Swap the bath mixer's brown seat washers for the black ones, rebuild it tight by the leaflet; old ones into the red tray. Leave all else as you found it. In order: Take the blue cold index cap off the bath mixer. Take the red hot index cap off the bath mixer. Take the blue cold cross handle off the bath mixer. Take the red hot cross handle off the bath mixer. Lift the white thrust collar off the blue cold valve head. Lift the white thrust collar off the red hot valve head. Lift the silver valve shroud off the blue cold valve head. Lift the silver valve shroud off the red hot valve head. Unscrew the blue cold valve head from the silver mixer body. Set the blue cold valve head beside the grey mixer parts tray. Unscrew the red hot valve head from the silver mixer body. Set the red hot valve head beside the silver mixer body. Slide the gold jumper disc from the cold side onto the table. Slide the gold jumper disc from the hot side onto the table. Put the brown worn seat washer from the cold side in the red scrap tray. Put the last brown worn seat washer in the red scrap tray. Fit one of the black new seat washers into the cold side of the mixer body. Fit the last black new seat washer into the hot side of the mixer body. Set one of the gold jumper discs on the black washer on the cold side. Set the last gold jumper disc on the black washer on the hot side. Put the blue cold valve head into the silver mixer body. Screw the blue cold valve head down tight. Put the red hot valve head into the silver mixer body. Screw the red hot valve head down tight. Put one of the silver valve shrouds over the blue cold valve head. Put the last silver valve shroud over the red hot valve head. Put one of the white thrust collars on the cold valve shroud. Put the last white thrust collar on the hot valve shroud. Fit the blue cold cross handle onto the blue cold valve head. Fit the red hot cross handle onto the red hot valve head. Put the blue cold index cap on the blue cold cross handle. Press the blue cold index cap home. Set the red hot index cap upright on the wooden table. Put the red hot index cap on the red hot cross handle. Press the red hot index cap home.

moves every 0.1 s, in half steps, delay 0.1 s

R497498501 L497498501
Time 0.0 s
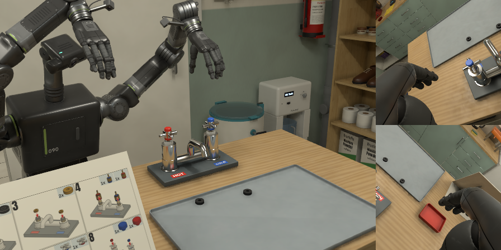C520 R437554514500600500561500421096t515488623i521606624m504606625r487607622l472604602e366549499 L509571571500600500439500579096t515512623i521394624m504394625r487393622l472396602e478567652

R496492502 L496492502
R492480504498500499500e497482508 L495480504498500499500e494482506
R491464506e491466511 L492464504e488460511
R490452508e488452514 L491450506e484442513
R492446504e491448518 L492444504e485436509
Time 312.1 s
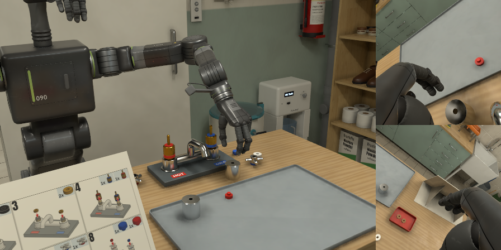C520 R429516500500600500546500411096t515488623i521606624m504606625r487607622l472604602e350508508 L528614510500600500440499580054t515488624i524419626m506418625r490460566l479461559e504557607

L496518502498500499500
hold
hold
hold
L498504499
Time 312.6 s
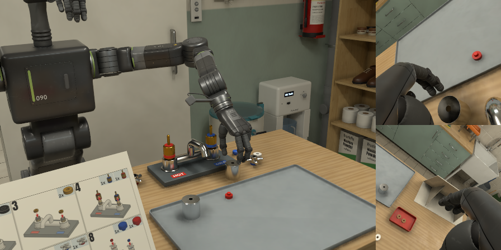C520 R429515500500600500546500411096t515488623i521606624m504606625r487607622l472604602e350507508 L528620510500600500439500579054t515488624i524419626m506418625r490460566l479461559e504559607

L498512499
L498524499
L498530499
L497528501
L497518501t500497500i500503499m500503500
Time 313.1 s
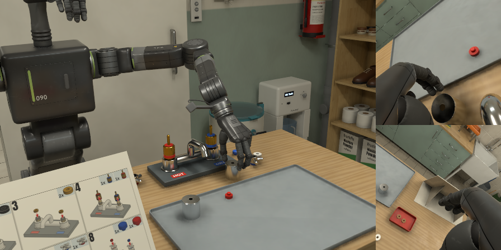C520 R429516500500600500546500411096t515488623i521606624m504606625r487607622l472604602e350507508 L529626509500600500439500579054t515488624i524419626m506418625r490460566l479461559e504561606

Lt500491500i500508499m500508500
Lt500488500i500512500m500512500
L497496501t500489500i500511500m500512500
Lt500499500i500501500m500500499
Lt501489498i499502499m500502498r500500498l500500499
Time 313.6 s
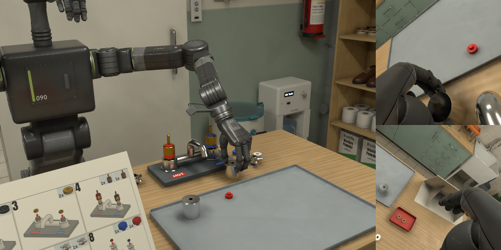C520 R429515500500600500546500411096t515488623i521606624m504606625r487607622l472604602e350507508 L529628509500600500439500579039t515482625i524428626m506428626r490460566l479461559e504561605

Lt502480495i499506498m500505497r500500497l501500497
L497492501t502479495i499509498m500508498
L497486501t502479495i499513497m500511497r500500497l501499497
L497480501m499512497r500500497
L497478501r500500497l500500498
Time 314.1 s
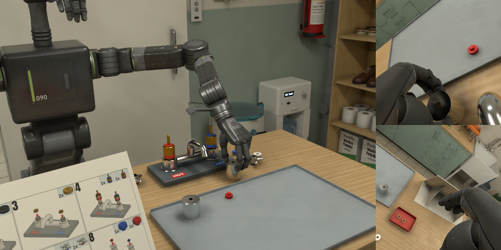C520 R429516500500600500546500411096t515488623i521606624m504606625r487607622l472604602e350507508 L529626509500600500439500579037t515479624i524427625m506427625r490460562l479460556e504561605

L497476501r500500497l500500498
L497476501
Lm500510497r500499497l500499498
hold
hold
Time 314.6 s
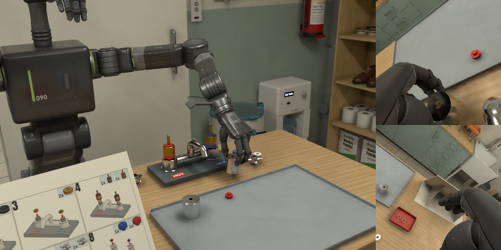C520 R429515500500600500546500411096t515488623i521606624m504606625r487607622l472604602e350507508 L529622509500600500439500579037t515479624i524427625m505428625r491459558l479460553e504560606

L496482502r499499499l500499499
L495464504500498500500
L490438515e500478519
L483422530500498500500t501479495i498512498m501510497r500499499e501474532
L473414549500496500500
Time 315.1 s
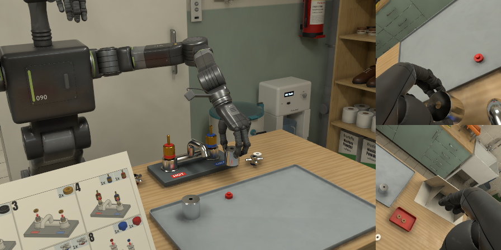C520 R429515499500600500546500411096t515488623i521606624m504606625r487607622l472604602e350507508 L528614511500600500438500579037t515479624i524427625m506428625r490458557l478459551e504558608

L463422564502494501500
L458424575502494501500
L457430577502494501500
L460442572500494500500
L465454561
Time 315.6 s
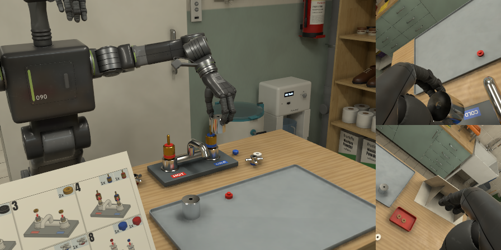C520 R429515500500600500546500411096t515488623i521606624m504606625r487607622l472604602e350507508 L518595528500600500435500576037t515479624i524427625m506428625r490458556l478459551e503556624

L473476545502498501500
L484498525502498501500
L491506511
hold
hold
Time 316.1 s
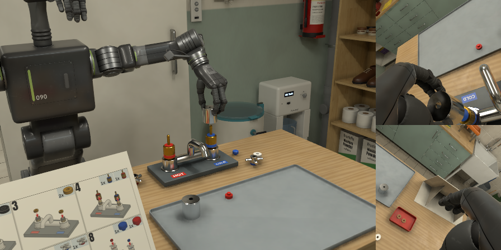C520 R429515500500600500546500411096t515488623i521606624m504606625r487607622l472604602e350507508 L514592536500600500433500574037t515479624i524427625m506428625r490458556l478459551e501558632

hold
L499512502
L502528501
L502548501
L499558502
L497550501
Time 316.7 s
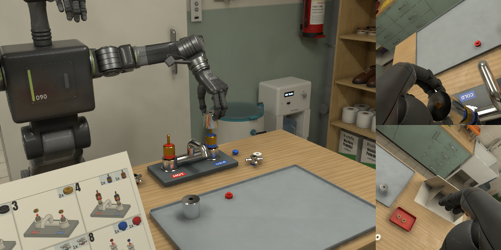C520 R429515500500600500546500411096t515488623i521606624m504606625r487607622l472604602e350507508 L514598536500600500433500574037t515479624i524427625m506428625r490458556l478459551e501559633

L497534501
L497522501
L497518501
hold
L497500501
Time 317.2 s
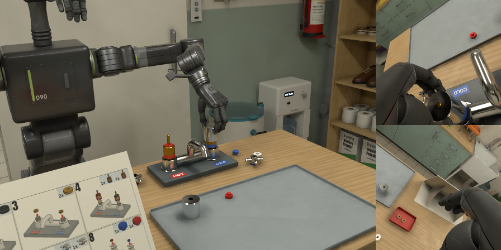C520 R429515500500600500546500411096t515488623i521606624m504606625r487607622l472604602e350507508 L514608536500600500433500574037t515479624i524427625m506428625r490458556l478459551e501561634

hold
hold
L497510501t503473493i497515496m500512497r500499500
L497522501t503472492i497516496
L497526501m500513496
L497522501t502479494i498512497m500510497
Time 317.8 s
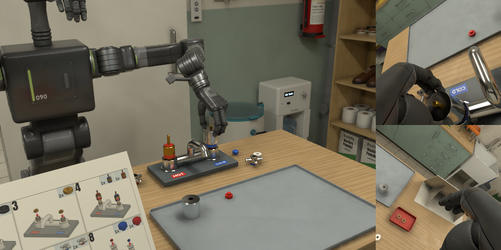C520 R429515500500600500546500411096t515488623i521606624m504606625r487607622l472604602e350507508 L514610536500600500433500574037t515479624i524427625m506428625r490457556l478459551e501562634

L497512501t501493499i500504499m500503499
Lt500501500i500499500m500499500
Lt500501500m500498500
L497496501t500501500i500498500m500498500
L497482501t500502500i500498500m500498500
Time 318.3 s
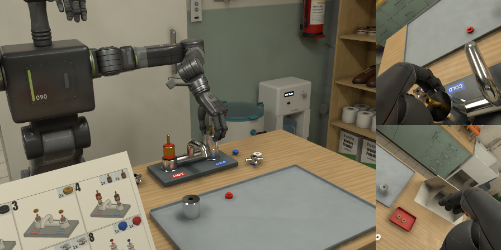C520 R429515500500600500546500411096t515488623i521606624m504606625r487607622l472604602e350507508 L514614536500600500433500574041t515482624i524425625m506426625r490457556l478459551e501562634

L498464499t500505500i500494500m500494500r500501501l500501501
Re503500502 L497444491t500506500i500494500m500494500r500500503l500501504e502480489
L493432478503502499500r500502505l500501503
L486442452501508498500i500499500r500501503l501501506
L479468429500512500500r500503504
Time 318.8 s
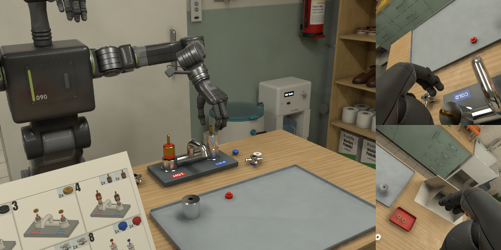C520 R429515500500600500546500411096t515488623i521606624m504606625r487607622l472604602e350507508 L513602533500600500434500575054t515488624i524419625m506419625r490459560l478460555e502559631

L475494410500514500500r500502504
L474510397500516500500
L471520390500518500500r500500502l500500501
L471520390500518500500r500499501e494488400
L469520391498518499500r500499501e486486397
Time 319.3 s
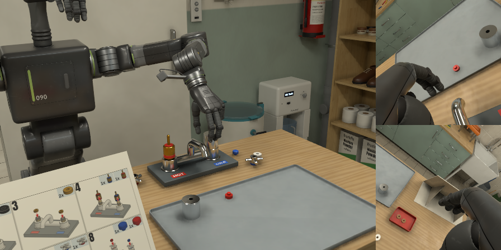C520 R429516499500600500546500411096t515488623i521606624m504606625r487607622l472604602e350507508 L508603508500600501445499584054t515488624i524419625m506419625r490461565l479461559e504553610

L470518392498518499500
L472518393498518499500
L472520393497518501500
L472522393498518499500
L472522393498516499500
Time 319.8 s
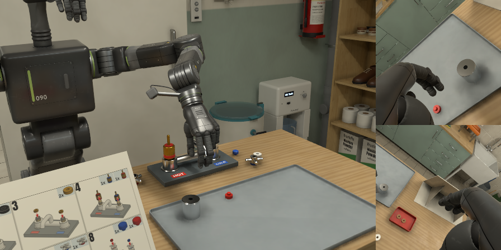C520 R429515500500600500546500411096t515488623i521606624m504606625r487607622l472604602e350507508 L501609480499600501460498591054t515488624i524419625m506419625r490460566l479461559e498553583

L474528401498516499500
L477536418498514499500
L485538447
L492532476498504499500e480520472
L500518493e491508492
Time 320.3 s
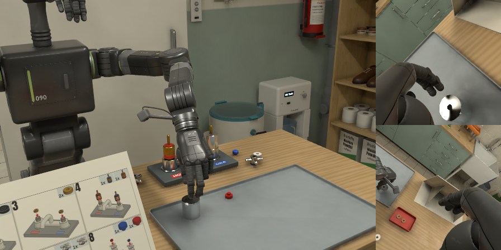C520 R429516499500600500546500411096t515488623i521606624m504606625r487607622l472604602e350507508 L496618459500600502470498595054t515488624i524419625m506419625r490460566l479461559e487561561

hold
hold
hold
hold
L497504501498500499500
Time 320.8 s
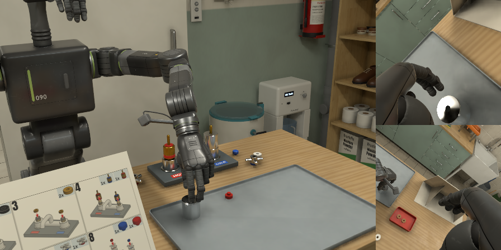C520 R429516500500600500546500411096t515488623i521606624m504606625r487607622l472604602e350507508 L497619458500600501471499596054t515488624i524419625m506419625r490460566l479461559e486562559

L497512501
L497524501
L498528499
L496526499497500501500
L497518501t500497500i500503500m500503500
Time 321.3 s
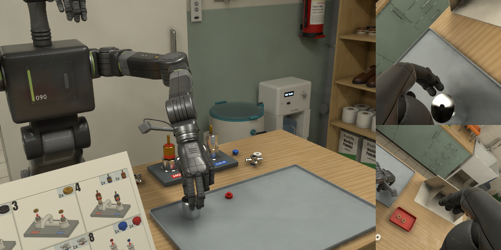C520 R429516500500600500546500411096t515488623i521606624m504606625r487607622l472604602e350507508 L497625458500600500471500596054t515488624i524419625m506419625r490460566l479461559e486564559

L499508502500498500500t500491500i500509500m500509500
Lt500488500i500512500m500512500
Lt500489500i500512500m500512500
Lt500500499i499501500m500501500
Lt501491498i499503499m500502498r500500499l500500499
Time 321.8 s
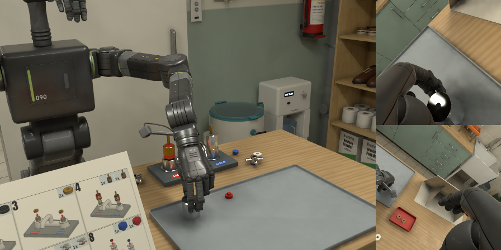C520 R429515500500600500546500411096t515488623i521606624m504606625r487607622l472604602e350507508 L497627458500600500470500595039t515482625i525428626m506429626r490460566l479461559e486566559

L496496502t501482496i499506498m500506497r500500497l500500497
L496492502t502478495i499510497m499509496l501500497
L497486501r500500497
L497480501t502478495i498512498m500511497r500500497l501499498
L497478501l500500498
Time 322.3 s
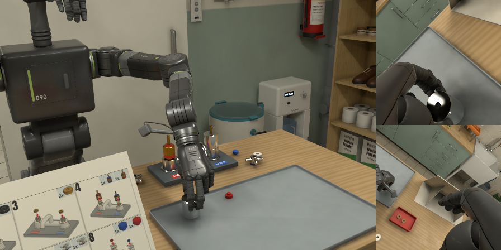C520 R429516500500600500546500411096t515488623i521606624m504606625r487607622l472604602e350507508 L497626458500600500470500595037t515480624i524428625m506428625r490460562l479460556e486565559

L497476501r500500497l500500498
L496478502l500500498
L496484502r500499497l500499498
hold
hold
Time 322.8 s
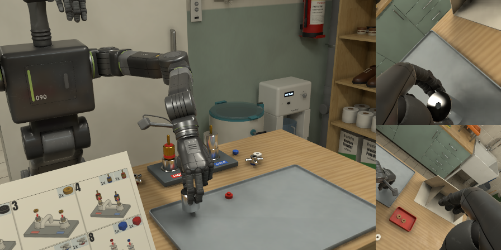C520 R429515500500600500546500411096t515488623i521606624m504606625r487607622l472604602e350507508 L497621458500600500470500595037t515480624i524428626m506429625r491460558l479460553e486563560

Lt501478495r499499499l500499498
L497496501
L496492507
L492486519r500498499
L490476541500498500500e526472536
L484464564500496500500
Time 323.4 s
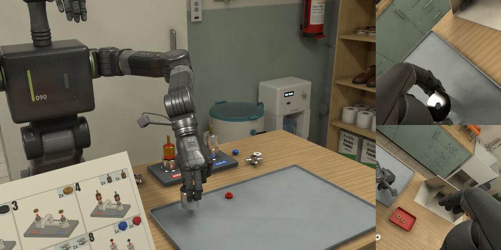C520 R429516499500600500546500411096t515488623i521606624m504606625r487607622l472604602e350507508 L496620460500600500470500595037t515480624i524428626m506429625r490457556l478458551e488562561

L478454581500496500500
L474448591500496500500
L474446595500496500500
Re500502500 L472444597502494501500e529468584
L474444595e523470582
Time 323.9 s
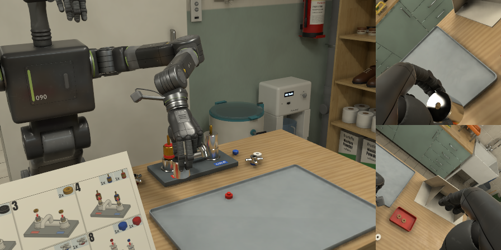C520 R429515500500600500547500411096t515488623i521606624m504606625r487607622l472604602e350507508 L490608482500600499466502594037t515480624i524428626m506429625r490457556l478458551e498553580

L474444595502496501500e518476579
L474444595502496501500
L474446598502496501500
L475450593503496499500
L477458583503496499500
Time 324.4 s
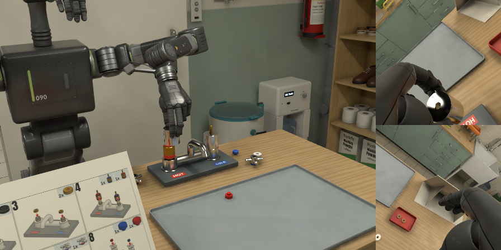C520 R429516500500600500546500411096t515488623i521606624m504606625r487607622l472604602e350507508 L484595506500600499462501593037t515480624i524428626m506429625r490457556l478458551e502548602

L481474562
L486494539502498501500
L491506521
hold
hold
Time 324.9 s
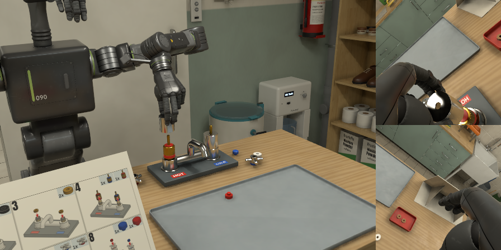C520 R429516500500600500546500411096t515488623i521606624m504606625r487607622l472604602e350507508 L481592518500600499460501592037t515480624i524428626m506429625r490457556l478458551e503549613

hold
hold
L497512501
L497528501e500504500
L499546502e501506503
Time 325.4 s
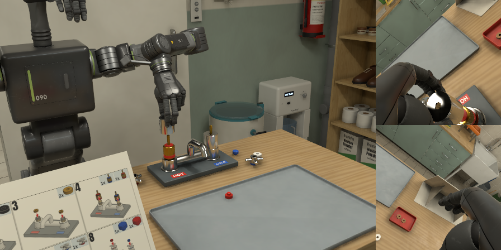C520 R429515500500600500546500411096t515488623i521606624m504606625r487607622l472604602e350507508 L481594518500600500460500592037t515480624i524428626m506429625r490457556l478458551e503550613

L498556503e502514501
L496550502501500498500e504520498
L497536501e502514497
L497524501t503478495m499510497
L496516502
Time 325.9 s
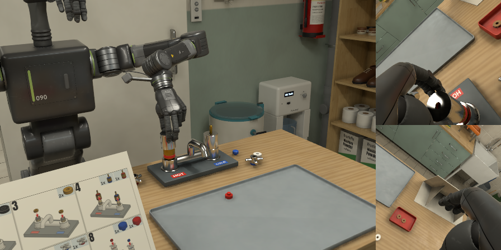C520 R429516499500600500546500411096t515488623i521606624m504606625r487607622l472604602e350507508 L481606518501600500460500592037t515480624i524428626m506429625r490457556l478458551e504553613

hold
L496504502502500501500
hold
hold
L496492502
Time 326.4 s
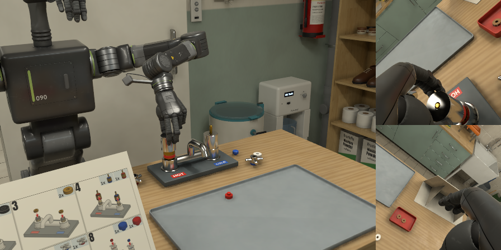C520 R429516500500600500546500411096t515488623i521606624m504606625r487607622l472604602e350507508 L481608518500600500460500592037t515480624i523428626m505429625r490457556l478458551e504553612

L496476502
L496458502
L496450502
L496446502
L498448499
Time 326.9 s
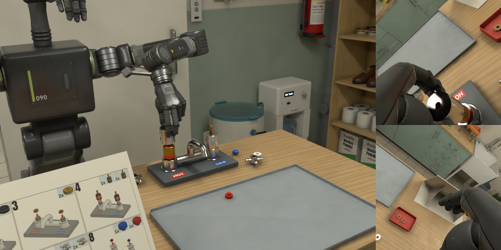C520 R429515500500600500546500411096t515488623i521606624m504606625r487607622l472604602e350507508 L481600518500600501460500592037t516480624i523428626m505429625r490457556l478458551e503552613

L498458499
L497468501t501479495i499513497
L497480501
hold
hold
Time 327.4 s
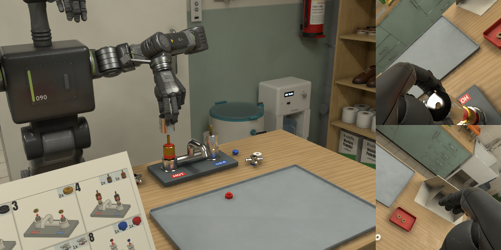C520 R429516500500600500546500411096t515488623i521606624m504606625r487607622l472604602e350507508 L481592518500600501460500592037t516480624i524428626m506429625r490457556l478458551e503549613

L497500501
L497504501
hold
hold
hold
L497510501t500479495
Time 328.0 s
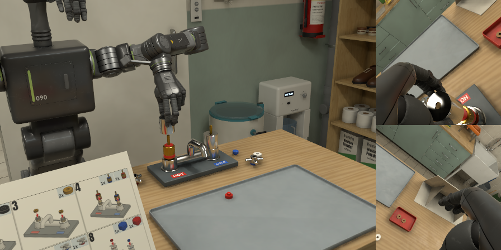C520 R429516500500600500546500411096t515488623i521606624m504606625r487607622l472604602e350507508 L481593518500600501460499592037t516480624i524428626m506429625r490457556l478458551e503549613

L500526500e502508504
L500546500e504514505
L499556502498500499500e504518505
L497552501e503516502
L497536501e501512498
